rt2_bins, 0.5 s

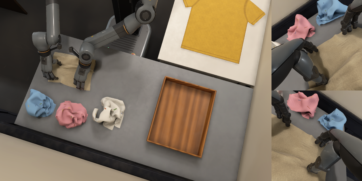R 583 -206 19, -3 17 -99, 100 4 -2, 70, tips 17 4 124, 27 90 125, 6 90 124, -16 90 121. L 576 -58 20, -6 -17 -98, -100 2 6, 89, tips 17 3 124, 28 -96 125, 6 -107 123, -18 -109 118. Base. Camera 783 347 1165, -19 -6 -98, -30 95 0

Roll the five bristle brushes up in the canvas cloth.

0 128 128 128 128 128 128 70 128 128 128 128 128 128 128 127 128 128 128 128 133 128 127 128 124 128 36 128 128 128 128 127 128 128 135 128 129 134 130 128 128 128
